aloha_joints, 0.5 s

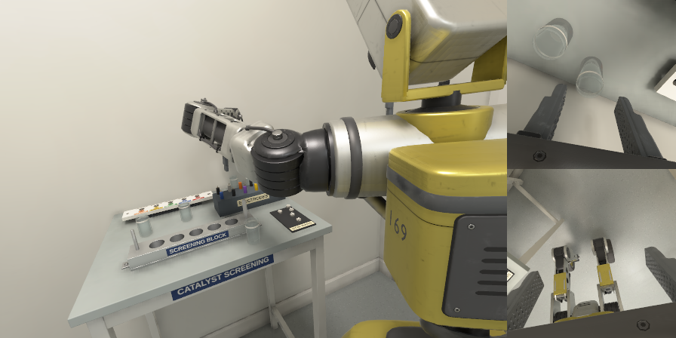R joints 136 33 -105 96 -51 98 -119, 384 -125 279, 0 0 -100, 0 -100 0, 110. L joints 114 48 -123 58 -77 80 -130, 563 459 109, 13 13 -98, -71 71 0, 53. Torso joints 346. Base. Camera -318 195 346, 94 19 -27, 17 -98 -11
[1.989, 0.846, -2.144, 1.009, -1.352, 1.388, -2.267, 0.48, 2.382, 0.569, -1.825, 1.677, -0.883, 1.709, -2.072, 1.00, 0.346, 0.000, 0.000, 0.000]

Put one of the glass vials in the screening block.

[1.912, 0.813, -2.137, 0.921, -1.349, 1.331, -2.274, 0.48, 2.382, 0.568, -1.825, 1.676, -0.882, 1.710, -2.073, 1.00, 0.346, 0.000, 0.000, 0.000]
